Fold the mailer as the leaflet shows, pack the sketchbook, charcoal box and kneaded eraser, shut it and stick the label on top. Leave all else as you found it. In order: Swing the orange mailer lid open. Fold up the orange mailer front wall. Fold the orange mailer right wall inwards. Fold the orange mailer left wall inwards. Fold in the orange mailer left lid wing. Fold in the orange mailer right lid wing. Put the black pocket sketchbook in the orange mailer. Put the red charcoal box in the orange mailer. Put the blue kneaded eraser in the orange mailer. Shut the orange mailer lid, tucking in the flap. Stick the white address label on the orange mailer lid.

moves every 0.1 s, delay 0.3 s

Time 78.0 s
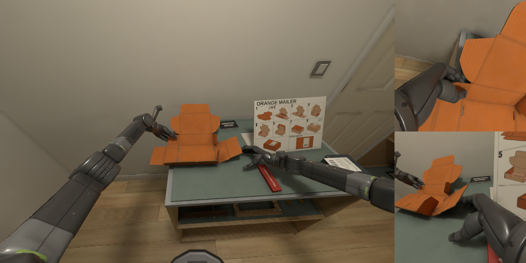C540 R560636359422563501491486599085t515497624i521596626m504596625r487597622l473597606e625572272 L466634399577563492535447423015t515469625i521439626m504440626r487437622l472434609e426583305 E500538

L501497498t500494499i500506499m500505499r500505500l500506500
Lt500495500r500505500l500506500
L499498498t501487495i500507497m500503498r500509500l500507500
Lt503473487i499514493m501507496
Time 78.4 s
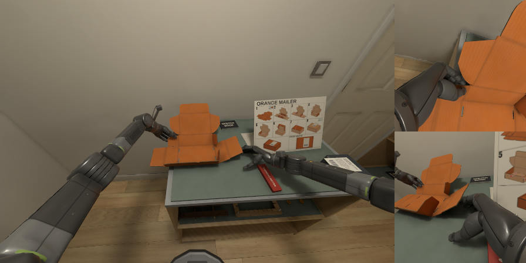C540 R560636359422563501491486599085t515497624i521596626m504596625r487597622l473597606e625572272 L466633399577563492535447423001t515463625i521447626m504447626r487444622l472443610e425584305 E500538

Lt505463478i498520489m501510494l501503499
Lt505465480r502507497l502503499
Lt504466481i498522489m501510495r502508496
Ll501501500
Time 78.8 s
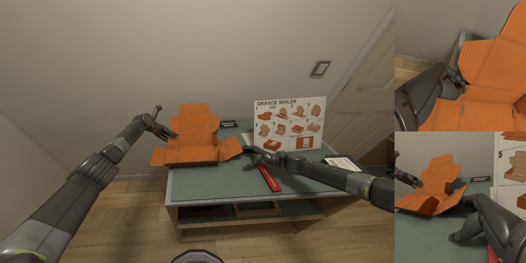C540 R560636359422563501491486599085t515497624i521596626m504596625r487597622l473597606e625572272 L466633399577563492535447422000t516460623i521447625m504449625r486450623l472449610e425584305 E500538

Lr501506497
Lr501504498l500501499
L500499499
L500502499
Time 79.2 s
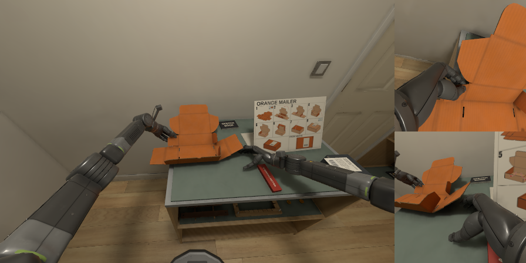C540 R560636359422563501491486599085t515497624i521596626m504596625r487597622l473597606e625572272 L466633399577563492535447422000t517459623i521447625m505449624r487453622l473451609e425584305 E500538

R499498500 L499504498501500500500
R494493503 L499502496506496502500e481510490
R488488506501500499500 L500497493511492504500e467516481
R484484504504501496500 L501495489514491505500
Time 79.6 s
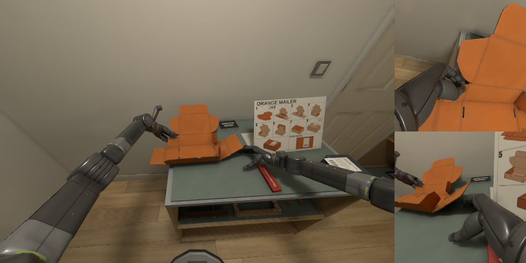C540 R560636359422563501491486599085t515497624i521596626m504596625r487597622l473597606e625572272 L466634399577563492535447422000t517459623i521447625m505449624r487453622l473452608e425584305 E500538

R483482499508503495500 L501495488514490505500t502467482i498524488m499508496
R482484497510505495500 L503496487514490505500
R480488496510506495500 L504497487514490505500
R479490496511507495500 L504498487514490505500
